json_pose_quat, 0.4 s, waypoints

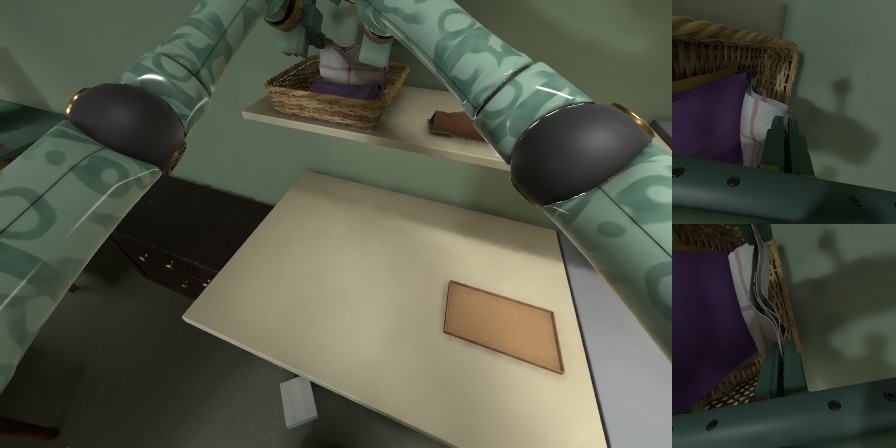R 761 -6 1274, 88 5 -48, 48 -17 86, 3. L 799 111 1277, 81 -30 -50, 47 -17 87, 3. Base. Head 6 46. Camera 136 8 1406, 69 7 -72, 10 -99 0
{"right": {"position": [0.761, -0.006, 1.274], "rotation": [0.312, 0.649, 0.564, 0.403], "gripper": 0.003}, "left": {"position": [0.799, 0.111, 1.277], "rotation": [0.412, 0.710, 0.495, 0.285], "gripper": 0.003}, "base": [0.000, 0.000, 0.000], "head": [0.101, 0.800]}

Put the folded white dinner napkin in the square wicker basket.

{"right": {"position": [0.759, -0.006, 1.272], "rotation": [0.291, 0.664, 0.567, 0.390], "gripper": 0.000}, "left": {"position": [0.795, 0.113, 1.273], "rotation": [0.388, 0.723, 0.504, 0.267], "gripper": 0.005}, "base": [0.000, 0.000, 0.001]}
